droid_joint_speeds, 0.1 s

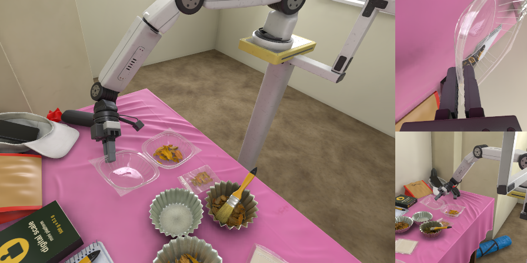R joints 19 86 56 72 60 100, 697 -35 53, 35 75 -56, -32 65 68, 7. Camera 829 402 523, -55 -53 -65, -75 66 10

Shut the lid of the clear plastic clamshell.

[0.09, -0.20, 0.57, 0.85, 0.21, -1.44, 0.93]
